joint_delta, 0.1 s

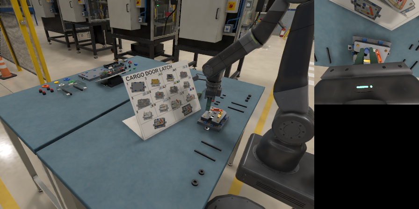R joints 3 23 113 0 43 -16, 392 -83 84, 0 0 -100, 24 -97 0, 16. Torso joints 487. Base. Camera 174 696 553, 49 -71 -52, -82 -58 2

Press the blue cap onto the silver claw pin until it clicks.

R501499505500496499484 B500500500
